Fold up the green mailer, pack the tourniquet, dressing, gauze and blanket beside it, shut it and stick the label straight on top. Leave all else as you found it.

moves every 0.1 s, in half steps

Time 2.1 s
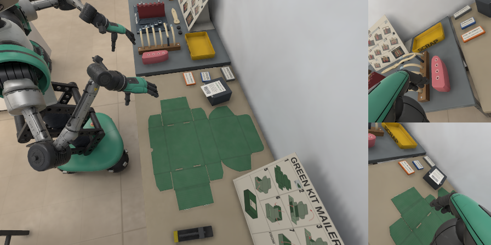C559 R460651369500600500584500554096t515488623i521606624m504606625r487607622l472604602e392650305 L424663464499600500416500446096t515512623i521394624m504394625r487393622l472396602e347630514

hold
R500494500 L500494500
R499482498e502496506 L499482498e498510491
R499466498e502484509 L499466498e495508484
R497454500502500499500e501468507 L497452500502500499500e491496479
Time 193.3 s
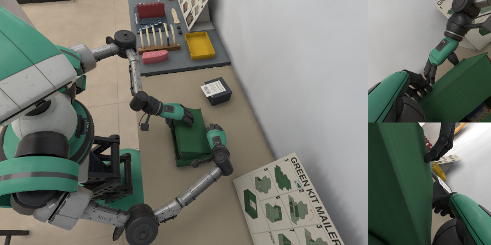C559 R538694341512592536481466592089t516495624i521598625m504598625r487599621l472598606e473660253 L503677350531595499405531496060t515491624i521416625m504416625r488421622l473419609e439636431

Rt501500500 L487522497499500483500t501499500i500502500
L493514498500500490500t501499500m500501500
L496506498501502502500t501497500i500504500
L498500501504508517500t501495500
L498496504504514530500t500493500i499505500m500502500
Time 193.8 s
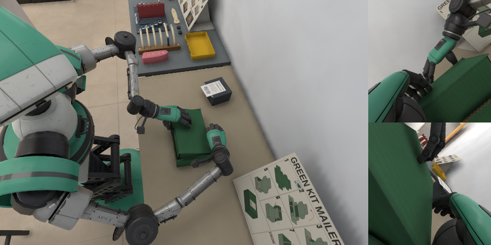C559 R538694341512592536481466592089t516495624i521598625m504598625r487599621l472598606e473660253 L501679349534594499406534499063t516493624i521416625m504415626r487421622l473419609e438637432

L498494504505516537500
L498496504506514539500t499495500m501503499r500501500
L498500501504510540500t499497500i500504500
Rt500500501 L497504497503506542500m500503500l500501500e521478485
L496510495503502542500
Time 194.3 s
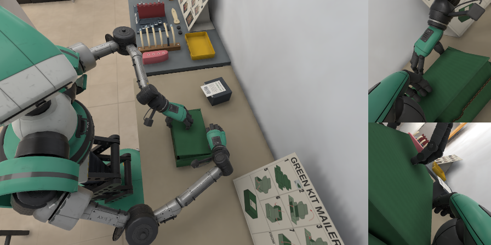C559 R538694341512592537481466592089t515494624i521598625m504598625r487599621l472598606e473661253 L500679350502600500400502509059t516490624i520416625m504417625r488422622l473420609e440631431

L495518497503500539500l500502500
R500498500t501502500 L495530497503500529500t499499500
L493534498502500519500t500502500i501499500m500498500r500493500l500493500
R500498500500500500500 L496524498t500502500i501498500l500492500
R503486497t499499499 L498500501501500504500i501496500
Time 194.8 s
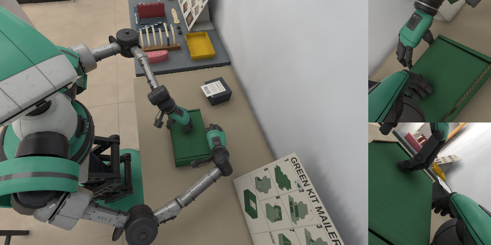C559 R538694341512592537481466592087t516496625i521598625m504598625r487599621l472598606e473661253 L498683349481598502402481509057t515490624i521418625m504418625r488418622l472417609e444631427

R517458492500498500500e514474499 L501466502m500497500
R525430480500496500500 L505432509502500499500
R522418464 L501414527500496484500m501500500
R509424447500498503500 L492428545500494474500i500501500m500501500e458470544
R499434429499500508500 L488452558499494467500e440482556
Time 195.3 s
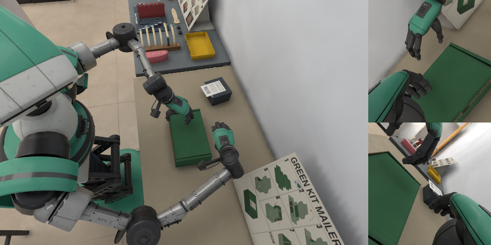C559 R542681336511592537480466592088t515495624i521598625m504598625r487599621l472598606e476654250 L499671353486599502401486507061t515491624i522415625m504415625r488415622l472413609e440626431

R489450414499502511500 L489472563500494464500e430494556
R483468403499504511500 L492486566498492463500
R474482398497504513500 L490490564498492463500
R464496398497506513500 L487494564498492463500
R459504402498506514500 L486494565500492462500
